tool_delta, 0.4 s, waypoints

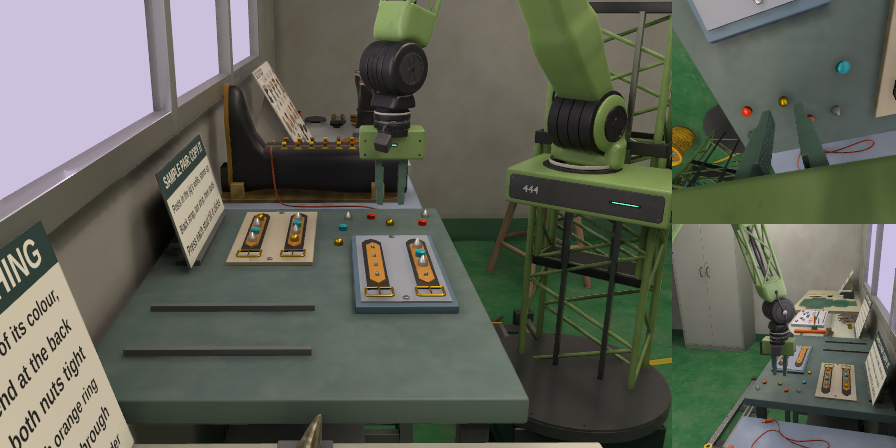R 96 342 1193, 0 100 0, -100 0 0, 26. Base. Camera 1181, 0 30 95, 100 0 0

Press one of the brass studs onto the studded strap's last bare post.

R500500520500500500500 B500500500
